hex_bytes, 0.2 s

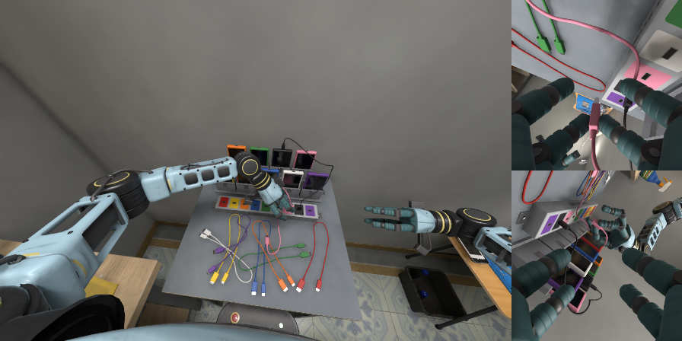R 350 472 237, -95 21 22, -29 -78 -55, 42, tips 19 -29 131, 19 29 131, -19 29 131, -19 -29 131. L 104 523 290, 59 77 -22, -8 33 94, 37, tips 19 27 131, 19 -27 131, -19 -11 131, -19 8 130. Base. Camera 620, 0 75 67, 100 0 0

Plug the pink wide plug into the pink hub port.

8008008008008008009F480080080080080080080080080080080080086B92E7EA779A20A54AAB800800800800800800800800800800800800800800800
